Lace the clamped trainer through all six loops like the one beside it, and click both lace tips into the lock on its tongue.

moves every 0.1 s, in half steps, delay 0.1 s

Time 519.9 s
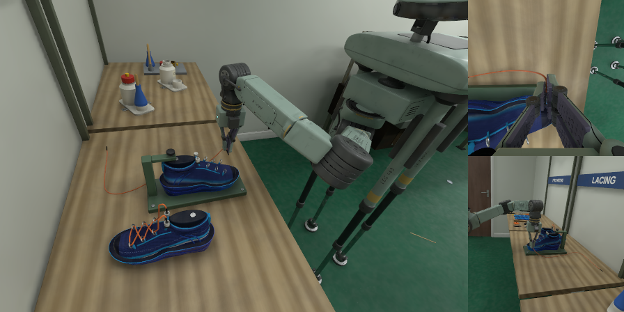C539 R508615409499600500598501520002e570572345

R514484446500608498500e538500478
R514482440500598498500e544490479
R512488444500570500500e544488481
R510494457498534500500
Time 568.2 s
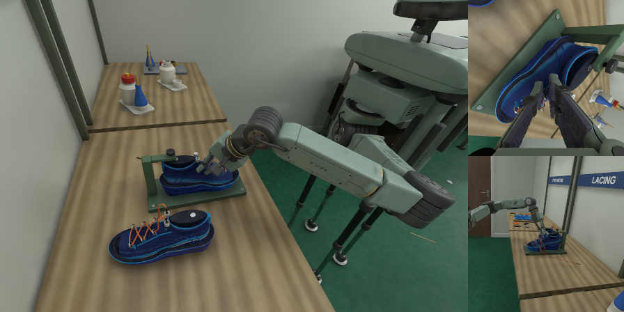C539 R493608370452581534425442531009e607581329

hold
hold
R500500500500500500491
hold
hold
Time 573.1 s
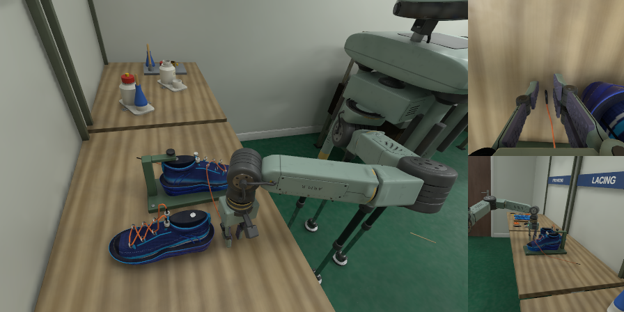C539 R514636335500600500407500462024e605572331

R495466515500502500500
R494442535500518500500
R492424553500536500500
R488412574500554500500
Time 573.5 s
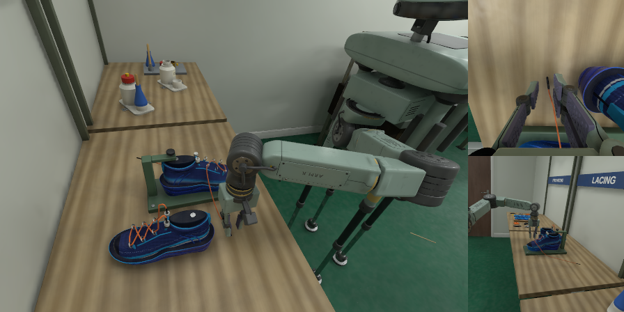C539 R513626340500600500404500471024e604568333

R485410586500568500500
R482418594500570498500
R478426601500568498500
R471432608500570500500
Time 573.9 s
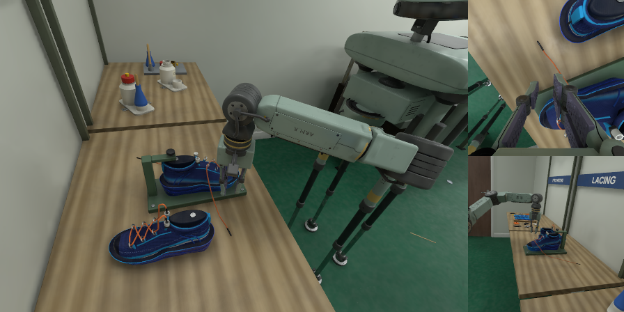C539 R510608359500600500402500518024e598561337

R465440610500570500500e429490532
R459462607500568500500
R449486608502566500500
R437514605502562500500
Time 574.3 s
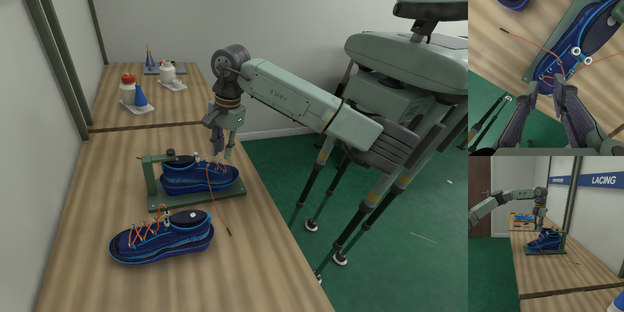C539 R502597382500600499424500565024e584558343

R430538600500556500500
R423552593500552500500
R420560585500552500500
R426562564500550502500
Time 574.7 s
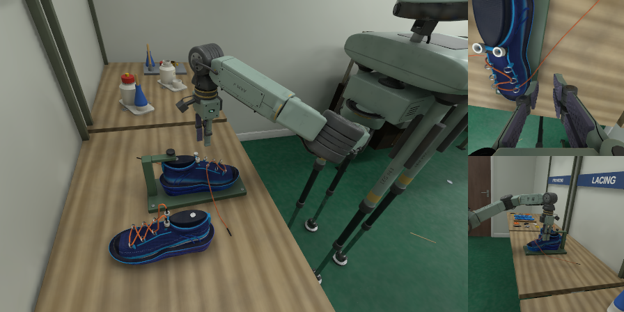C539 R486605403501600500457500590024e563562354

R432556541500546502500
R426554524500544502500
R419552513500542502500
R412552501500542502500
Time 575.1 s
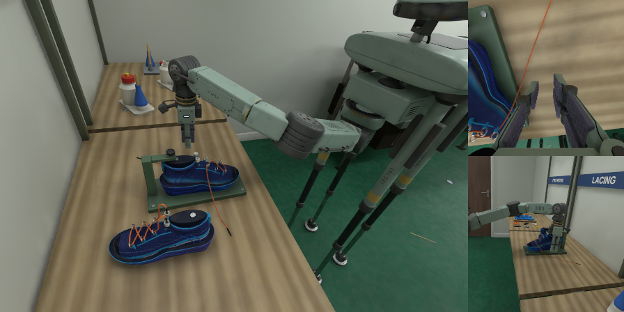C539 R471617412501600500491500600024e548570366

R406552490500540502500
R407550476500534502500
R410548465500530502500
R439534472498520504500
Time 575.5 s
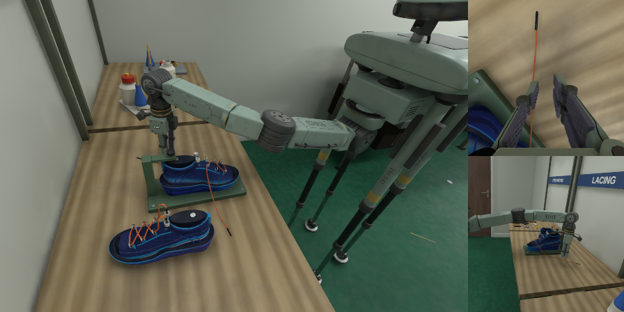C539 R451627410502600500520499598024e537579381

R474514485498508504500
hold
hold
hold
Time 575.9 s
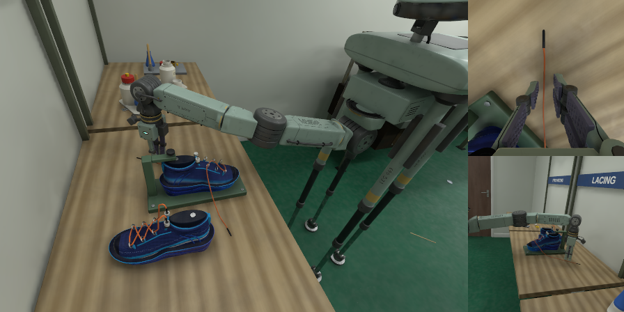C539 R446630407500600500526500597024e533582389

hold
B502498500
B509492500
B519484500
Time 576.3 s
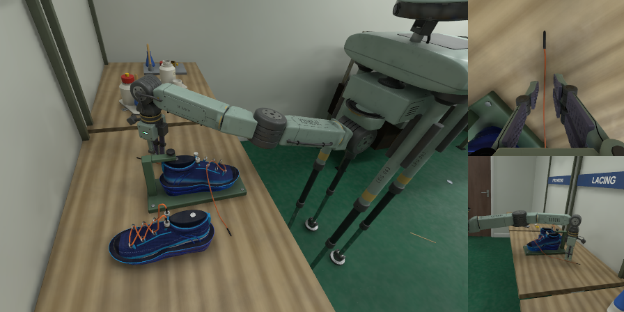C539 R445630407500600500526500597024e533582388

B524479500
B522481500
B511490500
hold
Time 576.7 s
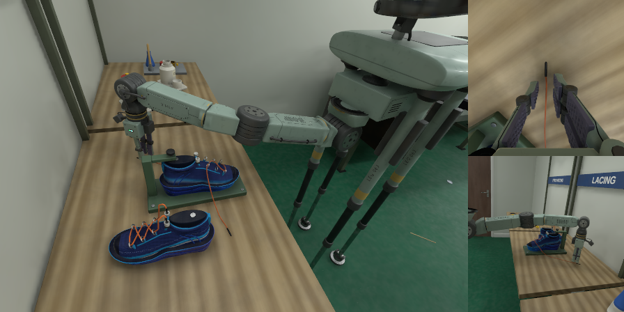C539 R433631410500600500526500597024e522582391

hold
hold
hold
hold
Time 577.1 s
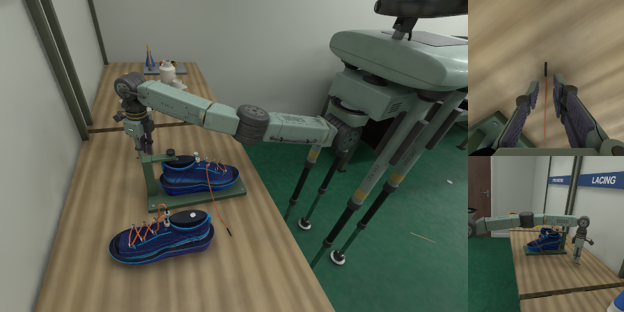C539 R433630410500600500526500597024e521582391

hold
R500514500
R502528498
R502530498
